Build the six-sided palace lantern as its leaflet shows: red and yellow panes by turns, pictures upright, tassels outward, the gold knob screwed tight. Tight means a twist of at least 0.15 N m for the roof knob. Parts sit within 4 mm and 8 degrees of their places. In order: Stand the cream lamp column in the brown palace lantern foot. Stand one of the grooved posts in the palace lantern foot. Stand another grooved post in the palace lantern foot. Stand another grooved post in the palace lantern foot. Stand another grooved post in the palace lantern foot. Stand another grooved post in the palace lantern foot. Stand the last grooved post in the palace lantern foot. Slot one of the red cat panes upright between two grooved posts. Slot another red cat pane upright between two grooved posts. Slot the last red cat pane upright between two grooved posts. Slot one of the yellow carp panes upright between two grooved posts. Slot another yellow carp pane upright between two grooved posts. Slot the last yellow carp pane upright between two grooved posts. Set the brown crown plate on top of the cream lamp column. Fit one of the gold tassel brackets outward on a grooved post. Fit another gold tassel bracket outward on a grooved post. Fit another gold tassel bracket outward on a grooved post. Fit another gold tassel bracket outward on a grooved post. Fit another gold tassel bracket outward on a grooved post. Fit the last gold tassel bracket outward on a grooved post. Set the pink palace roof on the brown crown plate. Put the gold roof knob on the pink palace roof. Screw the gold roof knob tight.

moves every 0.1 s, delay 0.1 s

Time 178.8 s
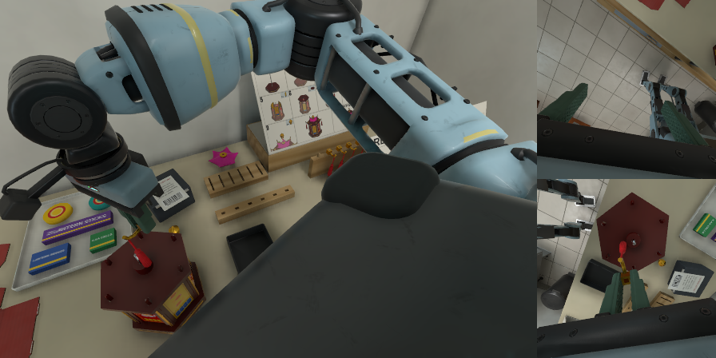C547 R447584301500600501410499543012e514525340 L393565195500600500571500571110e398541125 E455546

R466502464499509501500e462500473
R476517474500507500500
R485530484500504501500
R492539493
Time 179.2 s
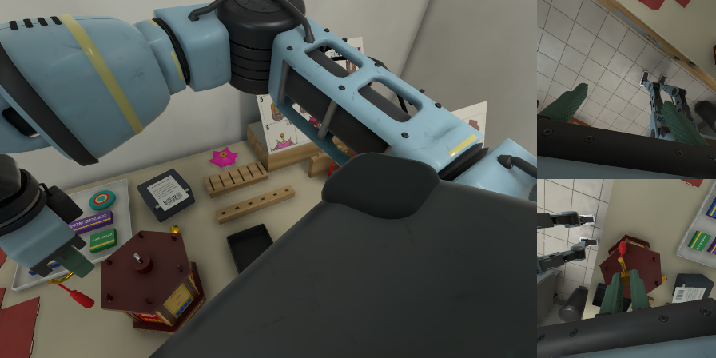C547 R433586286500600500417500556012e497525329 L393565195500600500571500571110e398541125 E455546

R498542498
R501533500500500500500e497515500
R501520500
R500509501
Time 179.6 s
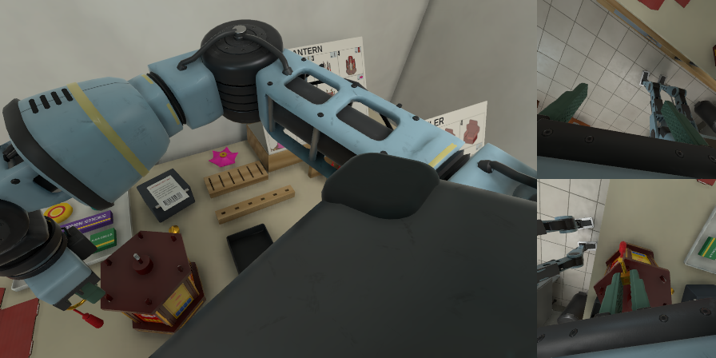C547 R431603284499600500418499557012e493534328 L393565195500600500571500571110e398541125 E455546

hold
R500500500
hold
R500500500
R501501501
R502503503
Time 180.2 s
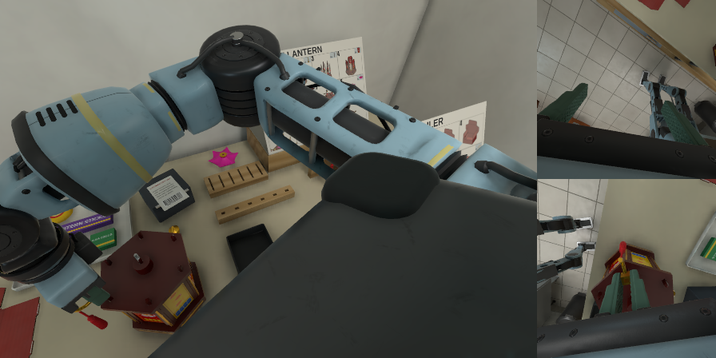C547 R431605284499600500418499557012e493535328 L393565195500600500571500571110e398541125 E455546

R502504503
R501504502
R500505501
R500505500
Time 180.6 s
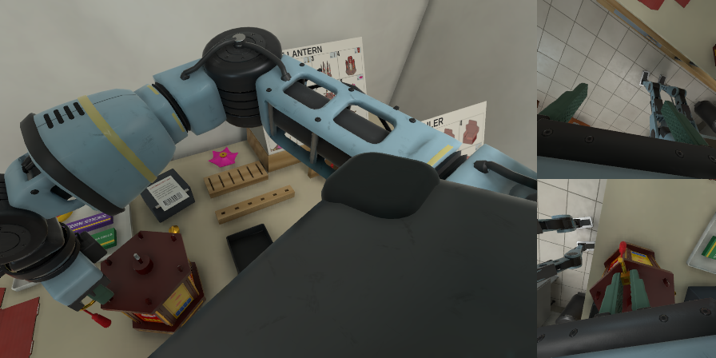C547 R431606285499600500418499557012e493536329 L393565195500600500571500571110e398541125 E455546

R500505500
R500505500
R500505500
R500505500
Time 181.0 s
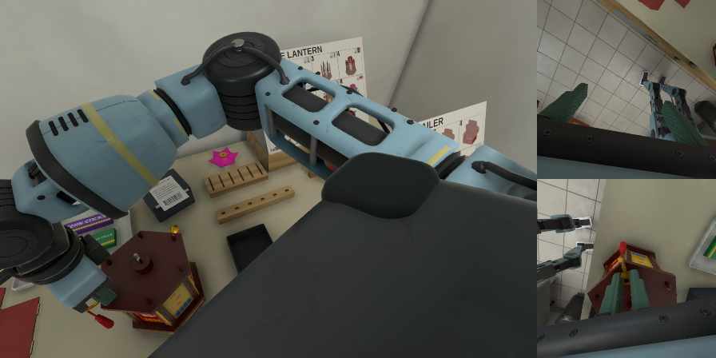C547 R431609285499600500418499557012e493537329 L393565195500600500571500571110e398541125 E455546

R500506500
R500506500
R500505500
R500504500
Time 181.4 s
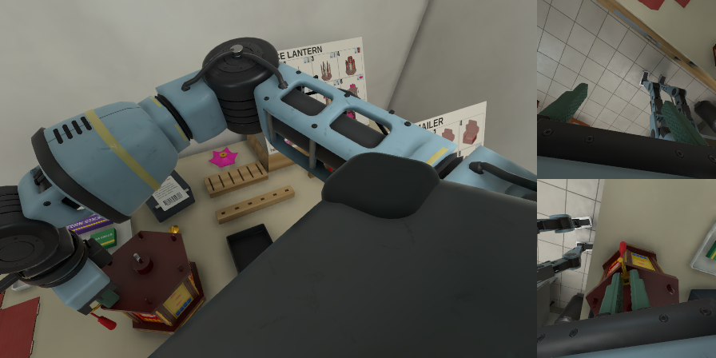C547 R431611285499600500418500557012e493539329 L393565195500600500571500571110e398541125 E455546

R500500500
hold
hold
hold
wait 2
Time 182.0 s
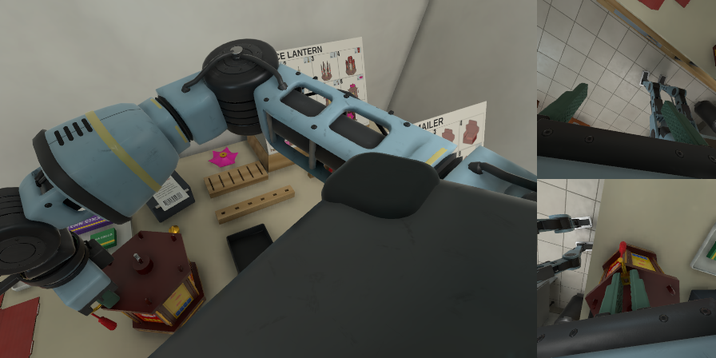C547 R431611285499600500418499557012e493539329 L393565195500600500571500571110e398541125 E455546

R500500500500500500515
hold
hold
hold
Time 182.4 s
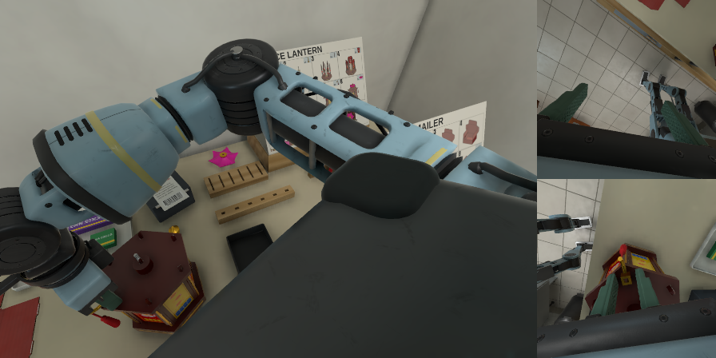C547 R431611285499600500418499557027e493539329 L393565195500600500571500571110e398541125 E455546

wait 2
R500493500
R500485500
R502475502500501500500
R505469505500503500500
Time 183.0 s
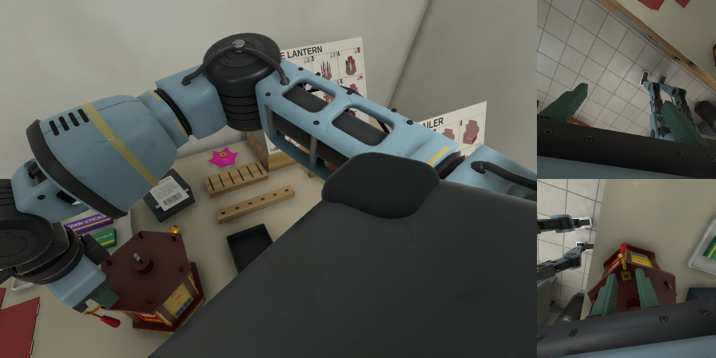C547 R432607285499600500418499557027e493537329 L393565195500600500571500571110e398541125 E455546

R512470513500507500500
R522477521499511500500e526484518
R532490532499515500500e536489524
R539502539500519500500
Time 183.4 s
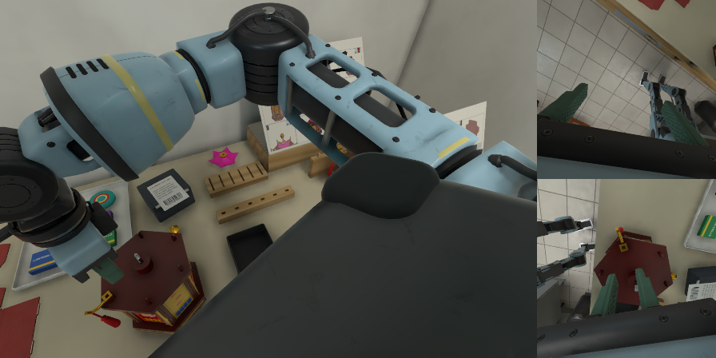C547 R441595294499600500428499570027e505529337 L393565195500600500571500571110e398541125 E455546

R542509542500521500500
R542511542499522500500
R542511542499522499500e552503519
R543511542500521499500
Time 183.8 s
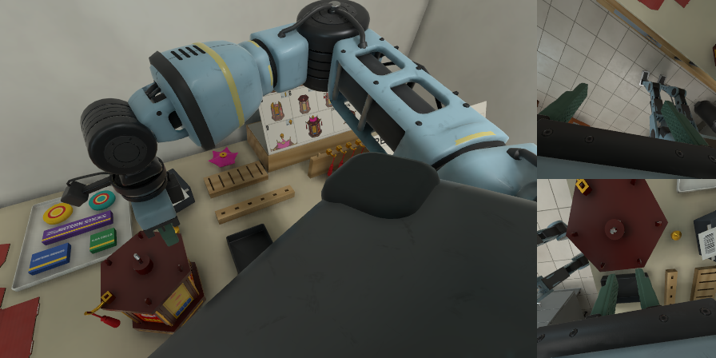C547 R457599311498600499451500587027e522531346 L393565195500600500571500571110e398541125 E455546

R542510542500521500500
R542511542500522500500
R542511543500522500500e554508503
R542511542500521500500e552507499
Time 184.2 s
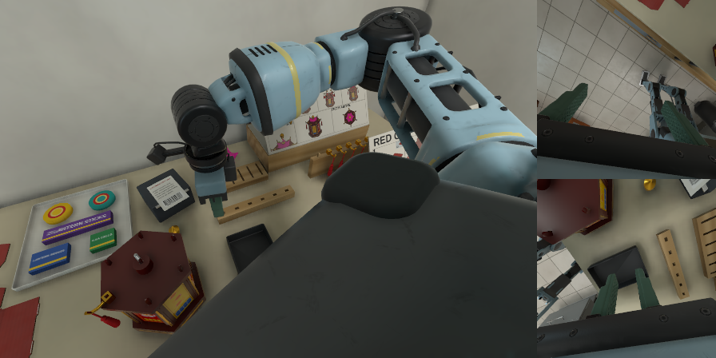C547 R478604332498600499487500599027e553535351 L393565195500600500571500571110e398541125 E455546

R542510542500521500500e550508495
R542510543500521500500e547509492
R542511543500521500500e544509490
R542512542500522499500
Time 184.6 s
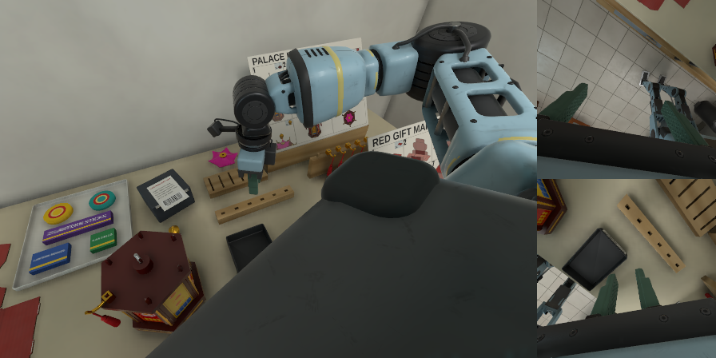C547 R494609349497600500515501599027e569538350 L392566196500600500571500571110e398541125 E455546

R542511542500522500500
R542511543500521500500
R542511543500521500500
R541510543501521500500
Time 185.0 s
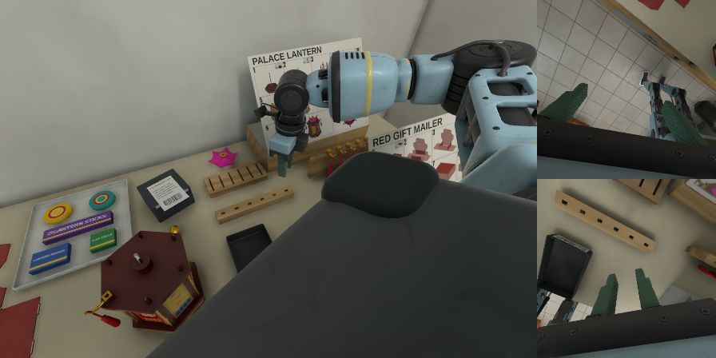C547 R513614368497600500547502588027e585543345 L392566196500600500571500571110e398541125 E455546

R541510543501521500500
R542511543500522500500
R542511543500522500500
R541511542501521500500
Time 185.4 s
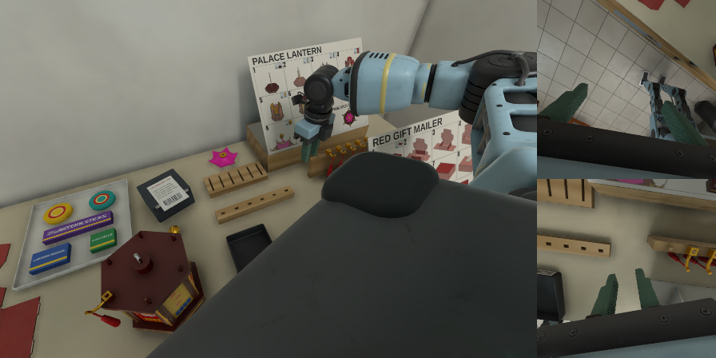C547 R532619388497600501573502568027e592545341 L392566196500600500571500571110e398541125 E455546

R537509538501518499500e498499501
R531508532501516499500e495498503
R521505523501512500500
R514504514500507500500
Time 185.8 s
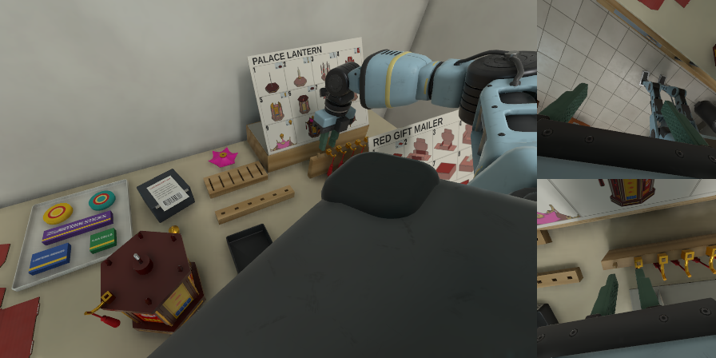C547 R548622403498600502589501546027e592545341 L393565195500600500571500571110e398541125 E455546

R507501507501503500500
hold
hold
hold
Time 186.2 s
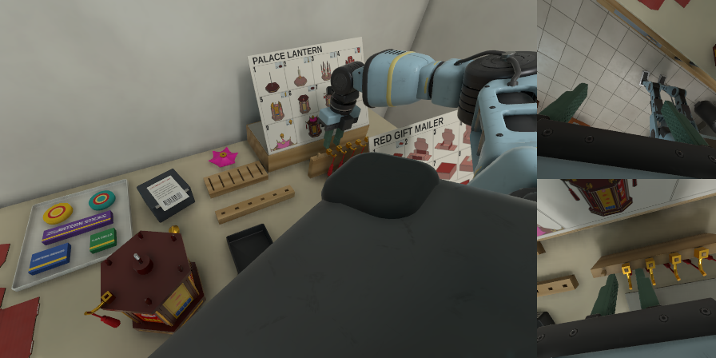C547 R550623405497600503591501542027e591546341 L393565195500600500571500571110e398541125 E455546

R499504501
R500508501500501499500
R500513500
R500515500501501499500
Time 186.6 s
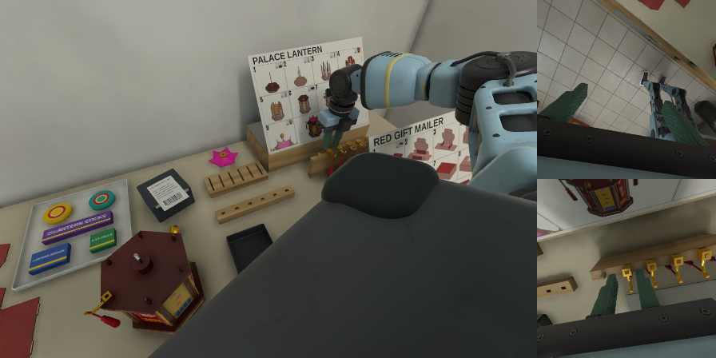C547 R550625406498600503591500542027e590546342 L393565195500600500571500571110e398541125 E455546

R500514501
R500510501
hold
R500501500
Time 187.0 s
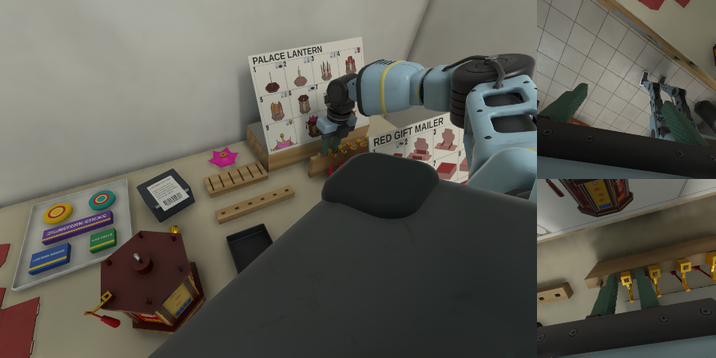C547 R550631406499600504591499541027e589547343 L393565195500600500571500571110e398541125 E455546

R500500500500500500496
hold
hold
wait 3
R500500500500500500496
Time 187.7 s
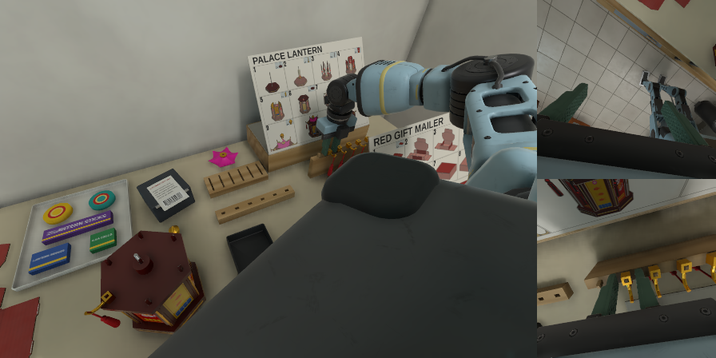C547 R550631406499600504591499541023e589547343 L393565195500600500571500571110e398541125 E455546

hold
R500500500500500500496
hold
R500500500500500500496
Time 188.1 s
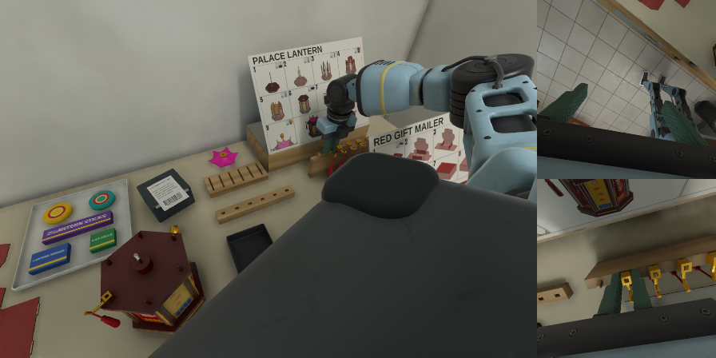C547 R550631406499600504591499541015e589547343 L393565195500600500571500571110e398541125 E455546

hold
R500500500500500500497
hold
R500500500500500500497
R500500500500500500497
R500500500500500500497
R500500500500500500497
R500500500500500500497
R500499500500500500497
R500493500500500500497
R500486499500500500497
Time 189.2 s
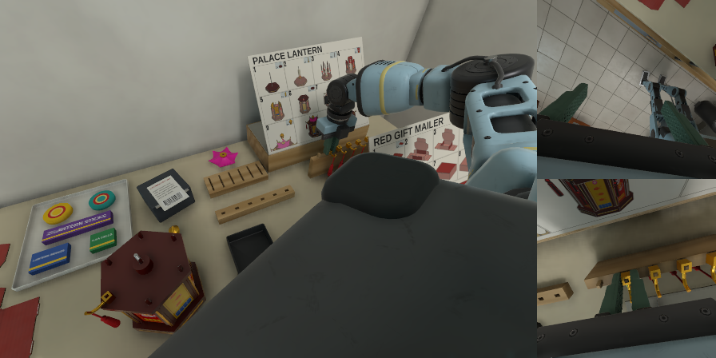C547 R550630406499600504591499541013e589547343 L393565195500600500571500571110e398541125 E455546

R500479499500500500497
R499474498500499500497
R492476494500493500497
R483482487500485500497
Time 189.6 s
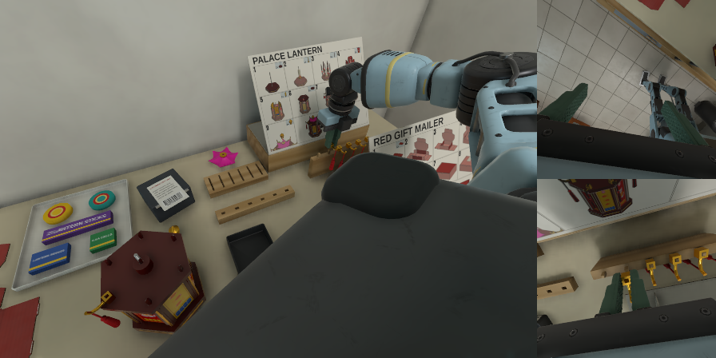C547 R550622405499600504591499542013e592546341 L393565195500600500571500571110e398541125 E455546

R472485478500474500497
R463487469500465500505
R457487464499459500500e495494503
R454487462499456500500e491492505
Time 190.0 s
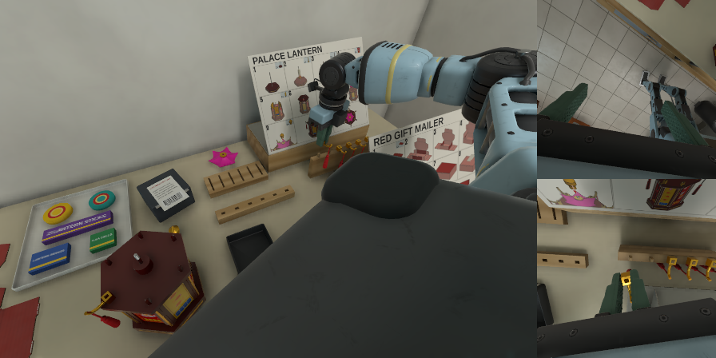C547 R538615396498600504569499572013e593544340 L393565195500600500571500571110e398541125 E455546

R452486462500455500500
R453487461499456500500
R453485461499456500500
R453486461500456500500e474490511
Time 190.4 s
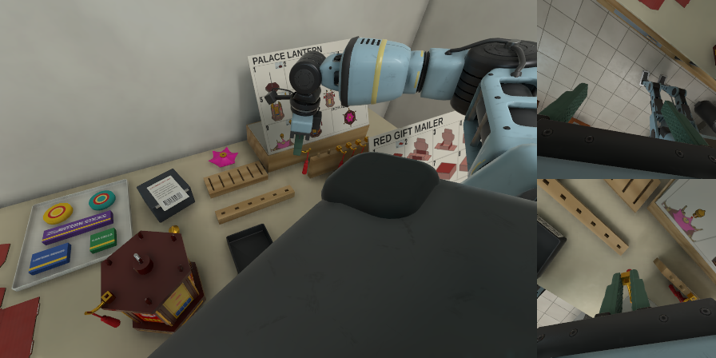C547 R518609379497600502509499600012e587542343 L393565195500600500571500571110e398541125 E455546

R453486462500455500500e468489512
R453486462500455500500e465489511
R454486462500456500500e461489510
R454485462500456500500e458488508
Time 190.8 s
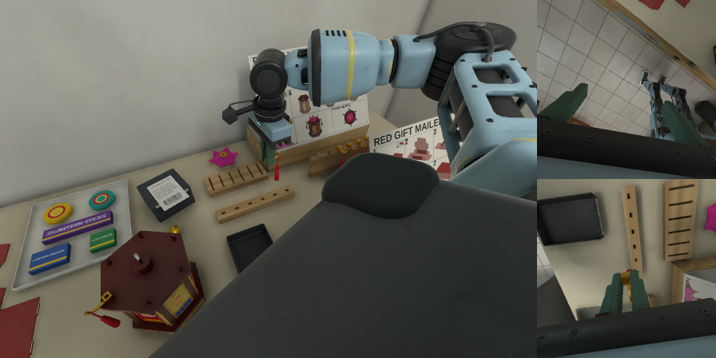C547 R497602362497600500443498582012e574537348 L393565195500600500571500571110e398541125 E455546

R454487462500456500500e454490506
R453486462500456500500e452489503
R453487462500455500500e448490500
R453486462501455501500
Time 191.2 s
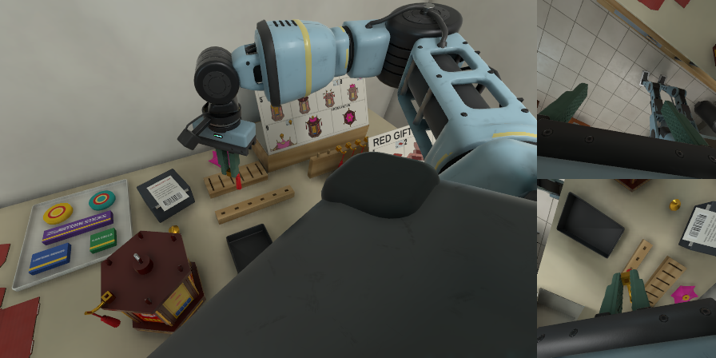C547 R476596345498600499404499528012e553532351 L392565195500600500571500571110e398541125 E455546

R453485463501456501500
R453486463500456500500
R453487462500456500500e448493485
R453487462501455501500e448492480
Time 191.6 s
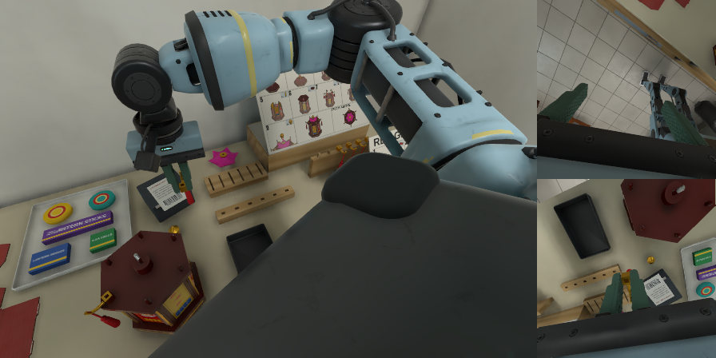C547 R455590328499600499408499461012e530529348 L393565195500600500571500571110e398541125 E455546

R453485463501455501500e450495477
R454487463500456501500e452498474
R458493466500461501500e457501474
R465499472501467501500e465504476
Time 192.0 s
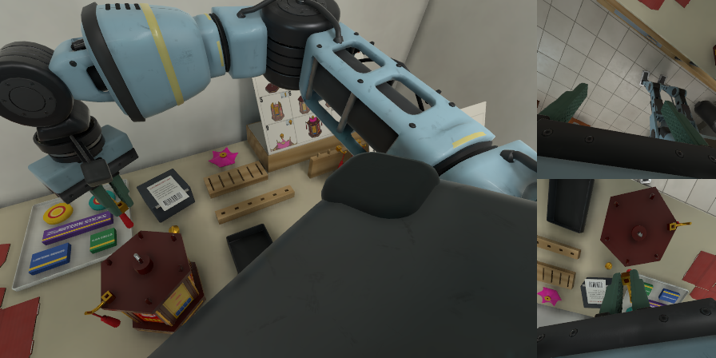C547 R434584311500600499454499411012e507527338 L393565195500600500571500571110e398541125 E455546

R476514481501476501500e476511484
R485526489500486501500e486515491
R494539495500494500500e493522498
R498541499500498501500e497521501
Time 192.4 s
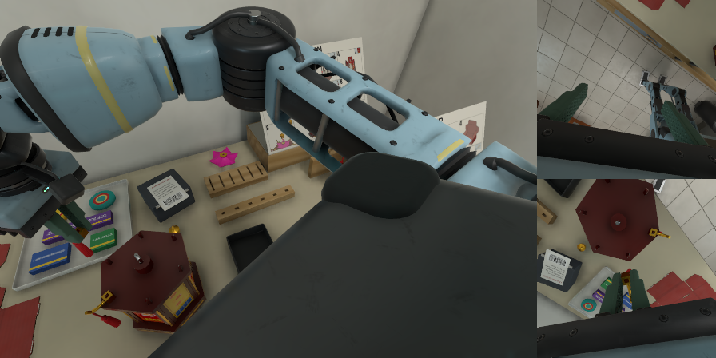C547 R423589302499600500490500401012e495531330 L393565195500600500571500571110e398541125 E455546

R500534500e499516502
R500520500
R501510500
hold
